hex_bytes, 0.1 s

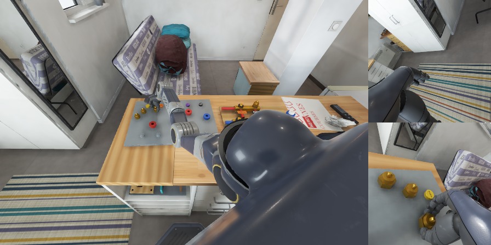R -182 619 675, 1 100 0, -69 0 73, 23, tips 15 28 124, 24 66 125, 6 66 125, -10 41 64, -21 40 58. L -507 485 -37, 0 100 0, 71 0 -71, 96, tips 15 12 123, 21 -106 124, 4 -106 125, -13 -107 122, -28 -104 102. Base. Head -45 48. Camera 1550, 0 74 67, 100 0 0

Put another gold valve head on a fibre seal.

8007FF7D5800800800EBD8008008008008008008008008008008027EC800800800800800800800800800000800800800800800800800800800800800800800800800800800800800800
